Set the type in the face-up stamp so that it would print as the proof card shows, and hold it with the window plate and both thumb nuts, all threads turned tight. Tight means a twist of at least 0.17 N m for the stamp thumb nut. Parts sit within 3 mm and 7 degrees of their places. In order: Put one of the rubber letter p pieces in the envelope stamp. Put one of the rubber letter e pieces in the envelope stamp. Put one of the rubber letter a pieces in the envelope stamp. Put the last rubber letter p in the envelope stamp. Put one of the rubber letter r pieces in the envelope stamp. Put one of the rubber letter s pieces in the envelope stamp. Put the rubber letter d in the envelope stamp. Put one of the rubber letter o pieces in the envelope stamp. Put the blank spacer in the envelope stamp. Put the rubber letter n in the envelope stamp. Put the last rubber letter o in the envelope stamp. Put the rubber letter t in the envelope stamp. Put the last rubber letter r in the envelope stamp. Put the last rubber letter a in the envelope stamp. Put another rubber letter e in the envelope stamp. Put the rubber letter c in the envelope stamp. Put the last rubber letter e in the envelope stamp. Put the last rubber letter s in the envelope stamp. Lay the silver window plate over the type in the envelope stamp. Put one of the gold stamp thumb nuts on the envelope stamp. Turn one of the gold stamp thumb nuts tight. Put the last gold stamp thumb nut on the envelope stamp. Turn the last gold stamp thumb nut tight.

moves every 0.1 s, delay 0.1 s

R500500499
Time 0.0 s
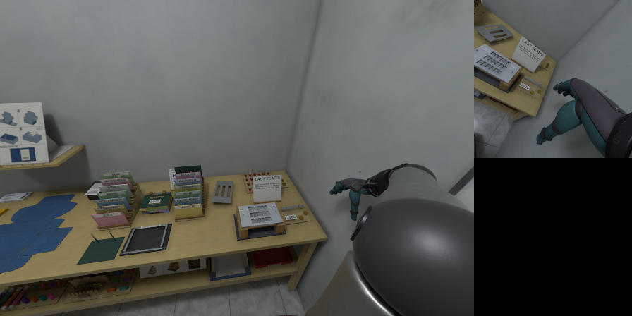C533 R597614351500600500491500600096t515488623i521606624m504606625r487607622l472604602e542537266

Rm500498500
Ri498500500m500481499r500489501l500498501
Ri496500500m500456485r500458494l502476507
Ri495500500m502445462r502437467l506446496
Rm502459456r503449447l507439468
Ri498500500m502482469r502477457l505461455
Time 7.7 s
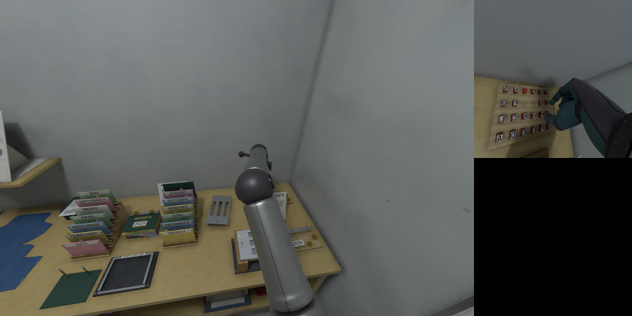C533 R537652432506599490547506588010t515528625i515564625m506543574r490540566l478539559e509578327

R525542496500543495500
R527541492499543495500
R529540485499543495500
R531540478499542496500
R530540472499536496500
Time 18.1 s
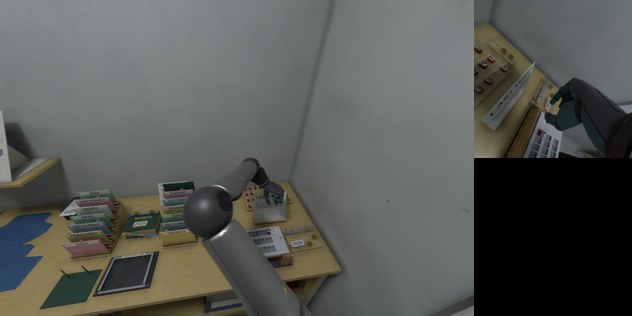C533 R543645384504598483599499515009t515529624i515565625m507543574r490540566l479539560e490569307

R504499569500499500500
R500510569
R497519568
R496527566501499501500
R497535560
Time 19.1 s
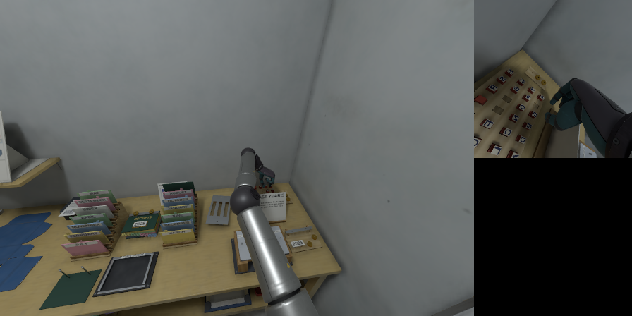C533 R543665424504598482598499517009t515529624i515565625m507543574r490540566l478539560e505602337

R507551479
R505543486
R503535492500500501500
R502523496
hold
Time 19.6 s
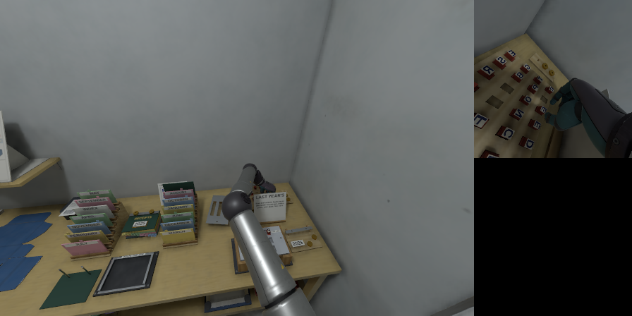C533 R545683418503598483598500518009t515529624i515565625m507543574r490540566l478539560e501606336

hold
hold
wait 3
R502501499
R503503499
R503506499
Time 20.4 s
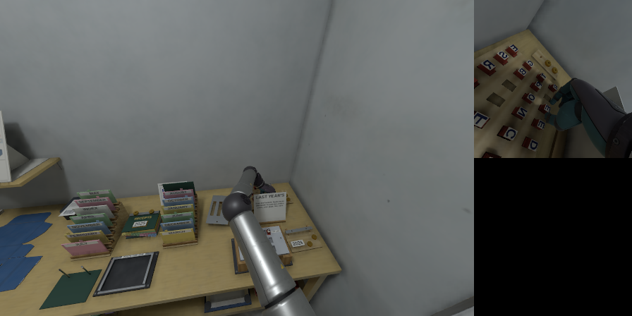C533 R545685418503598483598500517009t515529624i515565625m507543574r490540566l478539560e501606336

R502508499
R501509499
R501508499t500504500i500496500
R501506499
R501504499t500504500i500496500
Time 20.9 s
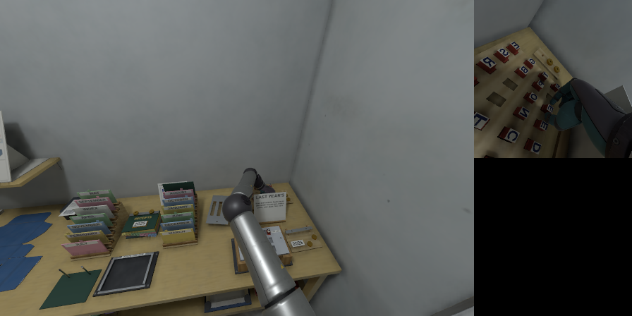C533 R546689418503598483598500517007t515531624i515563625m507543574r490540566l478539560e501608336

Rt500501500i500499500
Rt501506498i501494498m500501499r500500499l500500499
Rt501511496i502489496m500500497r500500497l501500497
Rt501513496i502487496
Rm500500497r500500497l501500497
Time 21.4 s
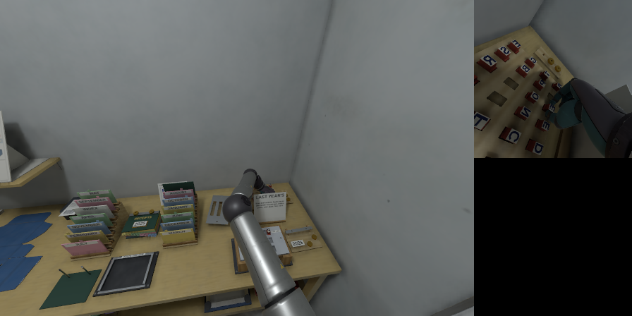C533 R546689418503598483598500517002t515535623i516559625m507543572r490540564l479539558e501608337

Rm500500497r500500497l501500498
R501497499m500500497l500500498
R501488499m500500497r500500497l500500498
R501475499
R499461502m500500497r500500497l500501498
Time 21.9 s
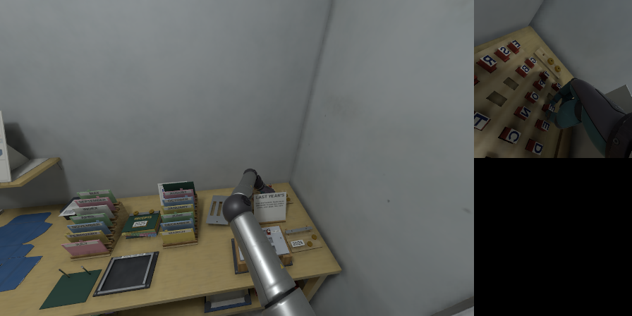C533 R546688418503598483598500517001t515535624i516559625m507544568r491540560l479540555e501607336

R497450505
R492444513m500500497r499501498l500501498
R488439518
R484436516
R481435506m500501498r500501499l500501499
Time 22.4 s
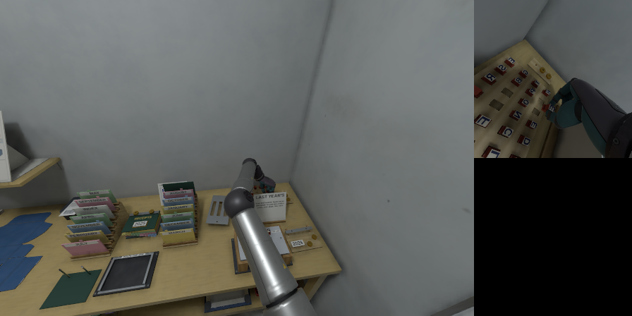C533 R543669422503598483598500517001t515535624i516559625m507544564r490541557l479541552e505601336

R479438488500501500500
R477442471
R477450456r500501499e464455461
R478458446
R480468439
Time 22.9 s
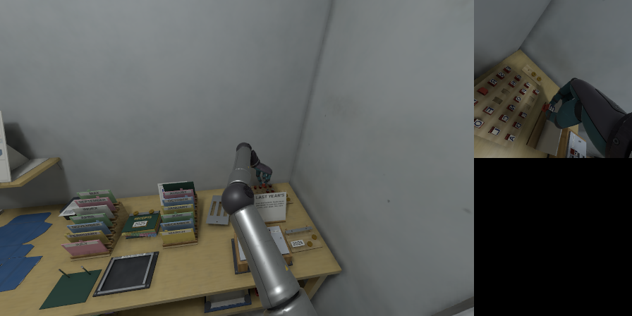C533 R535646415503599483599500517002t515535624i516559625m507545562r490542556l478542551e497586326

R481476434500501500500
R484488431
R485500430
R488514431499501500500
R490524433
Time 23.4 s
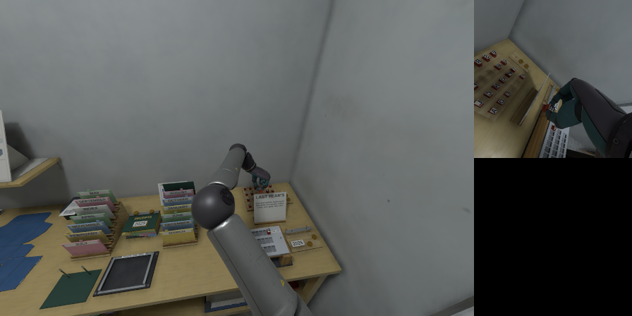C533 R528640390503599484599500516002t515535624i516559625m507545562r490542556l478542551e486570303

R492534436
R494539439
R495543442
R496543446
R497540458
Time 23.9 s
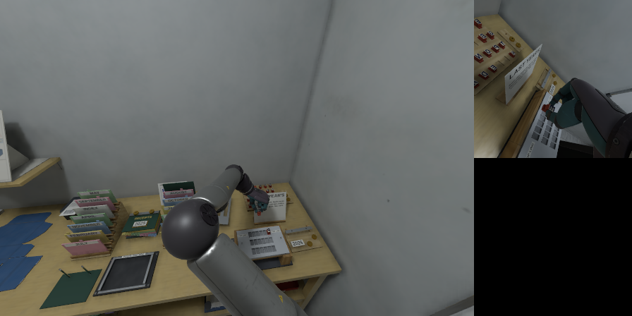C533 R525654367503599483599500515002t515535624i516559625m507545562r490542556l478542551e480566288

R498534473
R500523486
R500513494
hold
hold
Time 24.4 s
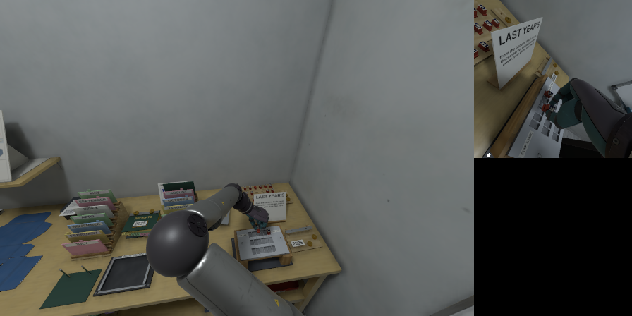C533 R524664358503598483599500515002t515535624i516559625m507545562r490542556l478542551e477568286

hold
hold
hold
R501504499500500498500
R500508499501500497500
R500511499501500497500
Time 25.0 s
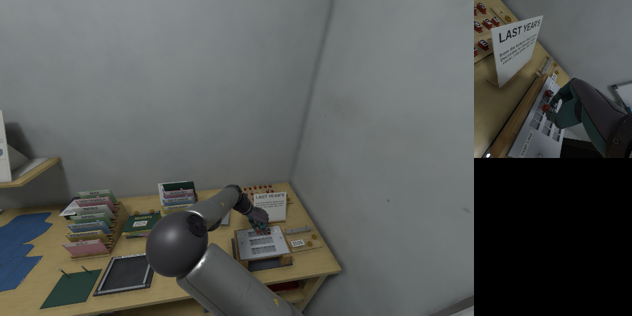C533 R524666358504598483599499515002t515535624i516559625m507545562r490542556l478542551e476569286

R500511499
R501509499500501499500
R501508499
R501507500
R501506499500500500500
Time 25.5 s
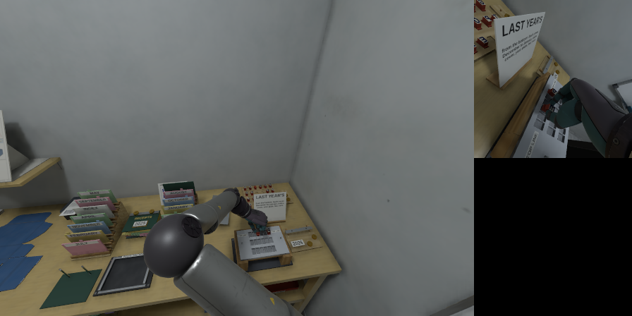C533 R524669358506598483599497515002t515535624i516559625m507545562r490542556l478542551e474572287

R501505499
R501504499
R501503499
hold
R501501499
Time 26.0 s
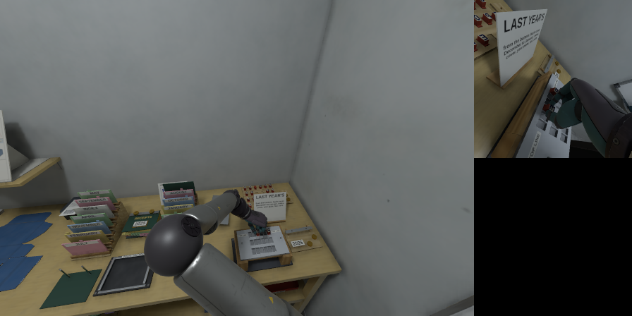C533 R524671358506598483599497515002t515535624i516559625m507545562r490542556l478542551e474573288

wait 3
Rt501506498i501494498
Rt499500500i500499500
Rt500498500i500502500
Rt500497500i500503500
hold
hold
Rt500498500i499502500m500500502r500498503l500500502
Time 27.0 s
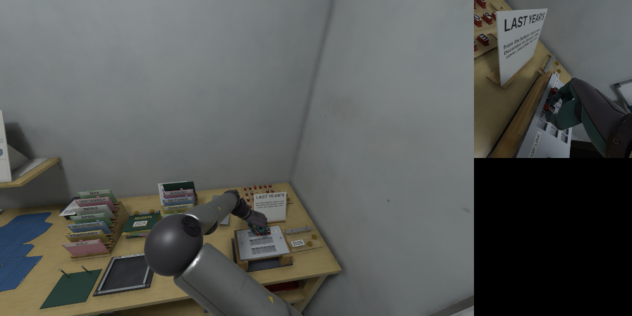C533 R524671358506598483599497515007t515532624i516562625m507545562r490542556l478542551e474573288

Rm500499507r500498506l500499503
R501492500m500499505r500498506l501497504
R501479500500499500500t500499500i500501500m499499507r500500503l501498505
R500468505501495501500m499500505r500500502l500500503
R500462512501488501500m499500505r500500502l500500503
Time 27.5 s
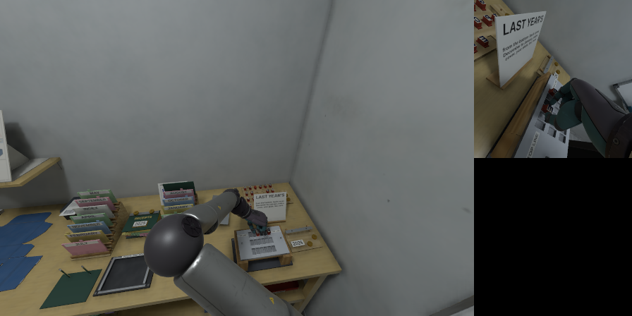C533 R524667358506598483599497516009t515530624i515565625m506543571r490540562l479539557e475570286

R500463521502482502500t500499501m500500502r500500502
R500467531502478502500m500500502r500500502
R500471539502476502500t501497500i500502500r500500502l500500501
R500474546502475502500
R500475552502474502500t500498500
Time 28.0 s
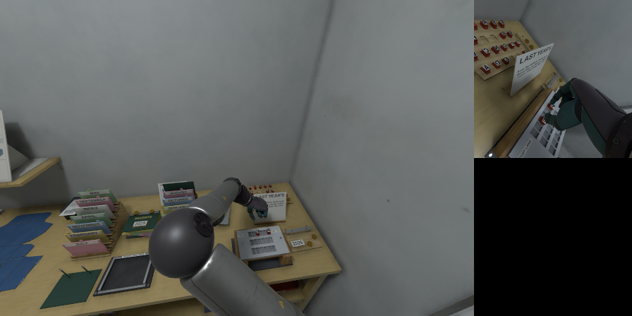C533 R524655370507599487591499542012t515527624i515566625m506543574r490540565l478539559e482563285

R499475556503474502500
R499476558503474502500
R499479559503474503500
R500484559503474503500
R500490559503474503500
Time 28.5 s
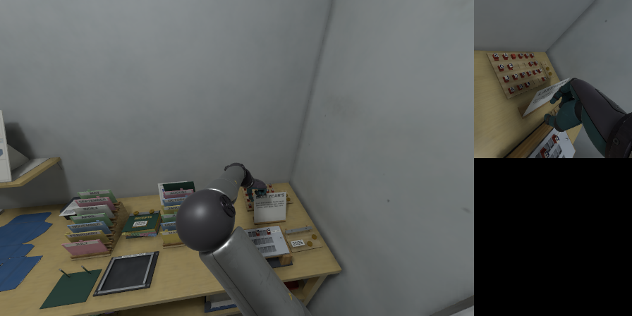C533 R522646393508599492571500570014t515526624i515567625m506543574r490540566l478539559e491560294

R501498558503474503500
R500506557503474503500
R501513556503474503500
R501520554503474503500
R502526553503474503500
